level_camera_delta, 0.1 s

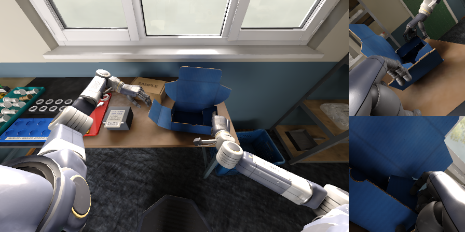R 193 520 371, 7 86 51, 11 -51 85, 37, tips 15 14 114, 15 87 113, 6 44 69, -10 41 62, -22 40 56. L -171 494 492, 46 88 -11, -86 47 19, 52, tips 15 -13 125, 24 -80 125, 7 -80 125, -10 -40 66, -22 -39 59. Base. Head 10 50. Camera 574, 0 77 64, 100 0 0

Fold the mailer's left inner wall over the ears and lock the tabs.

R502507500498501501485t500502500i500490500m500500501l501500499 L512515499499500496501t500500500i500500500m500500500r500500501l500500500 B500500500 E500500
